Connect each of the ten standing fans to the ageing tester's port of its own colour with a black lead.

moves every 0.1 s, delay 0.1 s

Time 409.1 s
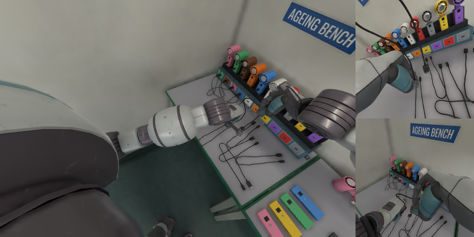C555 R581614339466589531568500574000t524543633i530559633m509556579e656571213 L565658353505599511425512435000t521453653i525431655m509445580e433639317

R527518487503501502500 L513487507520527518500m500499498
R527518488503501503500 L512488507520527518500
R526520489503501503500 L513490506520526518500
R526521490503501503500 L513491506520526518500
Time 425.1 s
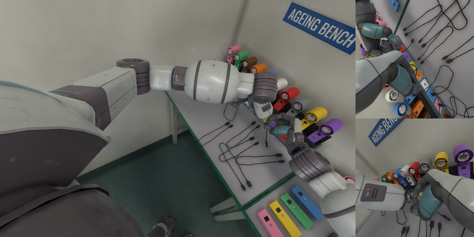C555 R600640348456544579586497550000t524543633i530559633m509556579e635612183 L589643371505566575428450548012t521464653i523419655m509445593e459596361

R480475495518513510500e445556485 L489505501477474490500
R483478496515511508500e442553488 L489504501477474490500
R488486497511508506500e448543491 L489505501476474490500
R492492498508505504500e458531494 L489508501476474490500
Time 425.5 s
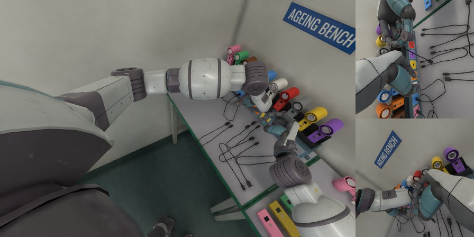C555 R593629346466520592594499535000t524543633i530559633m509556579e616631178 L584646370492587548408476530012t521464653i523419655m509445593e453603357

R496495499505503502500e474518497 L490508501477474489500
R499498499502502501500 L491508501477474489500
L490511499476474490500
R500500501 L492510499476474490500
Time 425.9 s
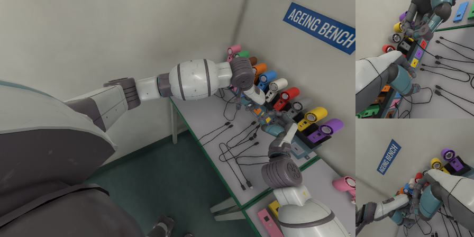C555 R592628346469515594595499531000t524543633i530559633m509556579e609636177 L580649368495599513400495498012t521464653i523419655m509445593e445611350

L494512496477474490500
L497514494477475490500
L502515491481478491500
L507515489485483493500
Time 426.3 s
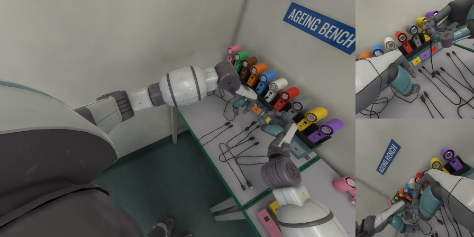C555 R592627346469515594595499531000t524543633i530559633m509556579e609636177 L579654365510598480407502463012t521464653i523419655m509445593e439621341

L511513489490489496500
L511510491495494498500
L508505495
hold
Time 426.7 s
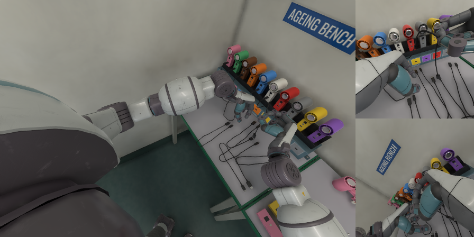C555 R592627346469514594595499531000t524543633i530559633m509556579e609636178 L583658361519594471414502450012t521464653i523419655m509445593e440626336

L500500500
hold
hold
hold
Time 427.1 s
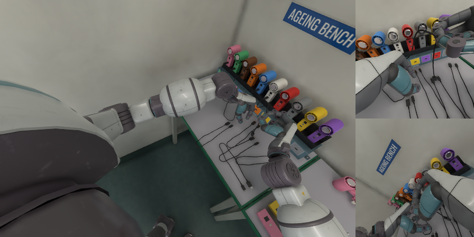C555 R592627346469514594595499531000t524543633i530559633m509556579e609636178 L583659361519594471414502450012t521464653i523419655m509445593e441626336

hold
hold
hold
hold
